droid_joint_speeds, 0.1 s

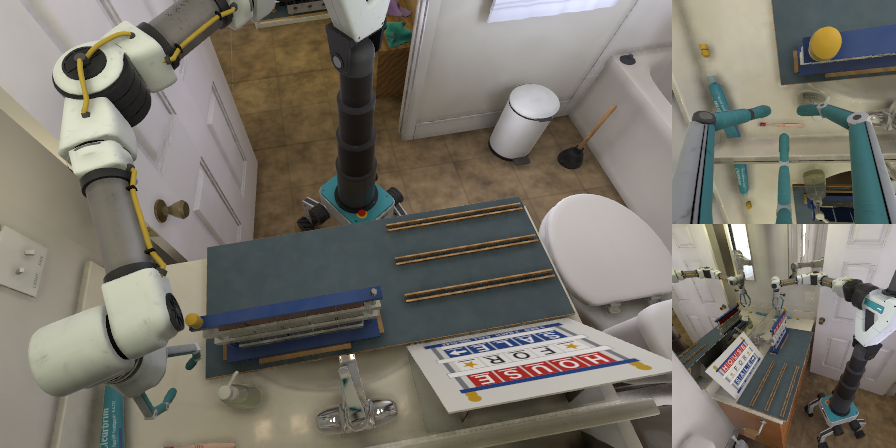R joints 65 85 -73 69 85 -85 -37, 373 -807 257, -7 -7 -99, 93 36 -9, 42, tips 0 -27 199, 24 13 199, -24 14 199. Torso joints 536. Base. Camera 639 -607 945, -38 28 -88, 66 75 -5

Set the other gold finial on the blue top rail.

[-0.26, -0.13, -0.11, -0.56, 0.01, 0.35, -0.52, 0.76, 0.000, 0.000, 0.000, 0.000, 0.000, 0.000, 0.000, 0.000, 0.000, 0.000, 0.000, 0.000, 0.00]
